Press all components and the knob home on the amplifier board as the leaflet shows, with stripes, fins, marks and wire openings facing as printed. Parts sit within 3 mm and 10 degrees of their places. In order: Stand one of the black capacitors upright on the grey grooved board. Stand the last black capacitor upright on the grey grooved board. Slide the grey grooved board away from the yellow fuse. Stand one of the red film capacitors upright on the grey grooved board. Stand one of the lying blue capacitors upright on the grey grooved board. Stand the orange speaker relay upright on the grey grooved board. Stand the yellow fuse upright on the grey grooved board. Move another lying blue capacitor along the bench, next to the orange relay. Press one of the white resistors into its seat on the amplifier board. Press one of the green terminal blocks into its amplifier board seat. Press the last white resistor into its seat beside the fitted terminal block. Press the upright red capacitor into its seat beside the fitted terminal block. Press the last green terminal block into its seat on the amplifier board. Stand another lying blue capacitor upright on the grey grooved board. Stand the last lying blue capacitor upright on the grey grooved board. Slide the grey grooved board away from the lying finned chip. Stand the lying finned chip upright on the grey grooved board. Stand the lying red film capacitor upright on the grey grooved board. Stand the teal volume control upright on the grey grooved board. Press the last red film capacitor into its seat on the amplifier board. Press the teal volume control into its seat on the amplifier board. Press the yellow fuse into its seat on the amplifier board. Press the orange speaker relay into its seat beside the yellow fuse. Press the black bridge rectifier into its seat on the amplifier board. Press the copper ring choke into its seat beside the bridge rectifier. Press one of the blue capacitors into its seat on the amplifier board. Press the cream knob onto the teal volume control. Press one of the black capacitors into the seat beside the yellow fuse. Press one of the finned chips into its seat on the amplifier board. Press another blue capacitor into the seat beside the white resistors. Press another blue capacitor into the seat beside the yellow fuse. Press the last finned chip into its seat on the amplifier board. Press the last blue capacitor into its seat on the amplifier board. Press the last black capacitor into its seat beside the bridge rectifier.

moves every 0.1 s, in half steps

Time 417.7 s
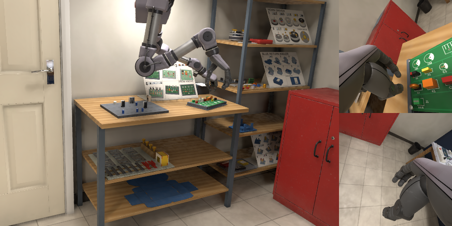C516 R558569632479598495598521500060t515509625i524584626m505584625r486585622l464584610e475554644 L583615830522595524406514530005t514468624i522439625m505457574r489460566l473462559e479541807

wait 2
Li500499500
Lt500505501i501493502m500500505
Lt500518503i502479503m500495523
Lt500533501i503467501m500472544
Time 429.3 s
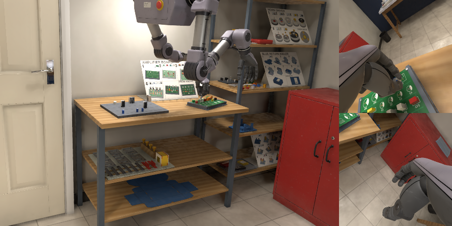C516 R601569683489598481569521569060t515509625i524584626m505584625r486585622l464584610e534554632 L560617791504600498424504565004t515462624i521445625m505443625r488458556l472461551e495545751

L500500500
hold
L500502500t501484494m500510495r500499500l500499500
L500510500499500498500
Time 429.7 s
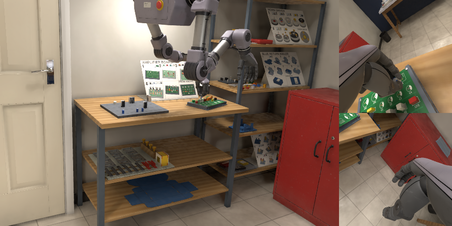C516 R601569683489598481569521569060t515509625i524584626m505584625r486585622l464584610e534554632 L560617791504600498424504565004t515462624i521445625m505443625r488457556l472460551e494545751

L500522500
L498530501
L500534500
L501530502
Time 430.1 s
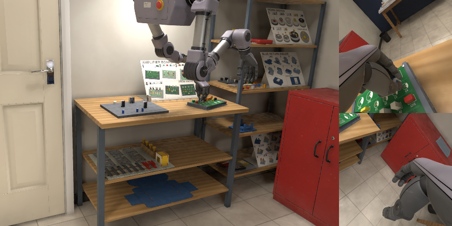C516 R601569683489598481569521569060t515509625i524584626m505584625r486585622l464584610e534554632 L560622791505600498424505565004t515463624i521445625m505443625r488457556l472460551e496544753

L500524500
L498518501
L500512500
L500506500
